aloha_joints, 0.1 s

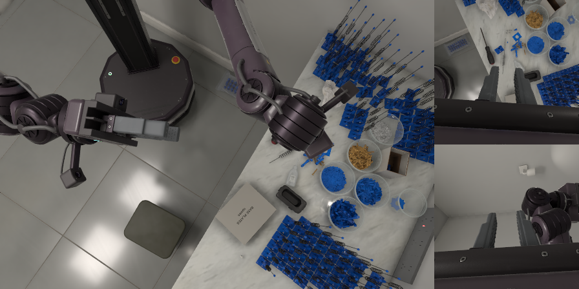R joints 61 6 -43 72 -23 10 -32, 670 172 1392, 38 89 26, -2 29 -96, 28. L joints 73 21 -32 37 28 -112 69, 669 451 1182, -12 43 -89, 96 28 0, 22. Torso joints 852. Camera 791 215 1786, -22 6 -97, 23 97 1
[1.274, 0.364, -0.556, 0.639, 0.487, -1.948, 1.209, 0.20, 1.066, 0.109, -0.745, 1.256, -0.399, 0.180, -0.555, 0.26, 0.852]

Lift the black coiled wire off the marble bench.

[1.286, 0.363, -0.561, 0.631, 0.487, -1.951, 1.204, 0.20, 1.078, 0.105, -0.744, 1.251, -0.401, 0.177, -0.549, 0.26, 0.835]
